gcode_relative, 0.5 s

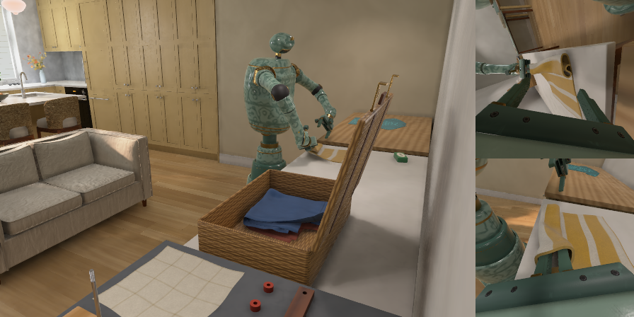R 356 -181 846, 1 89 -46, 93 17 33, 12. L 342 117 880, 1 -89 -46, 45 41 -79, 93. Base. Camera 940 -2135 1405, -47 83 -30, 87 49 -1

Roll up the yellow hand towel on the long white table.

T1 G91 G1 X0.0 Y0.0 Z0.0 A0.0 B0.0 C0.0 S12.6
T2 G91 G1 X-0.5 Y0.0 Z0.0 A13.2 B-44.4 C-30.4 S92.8
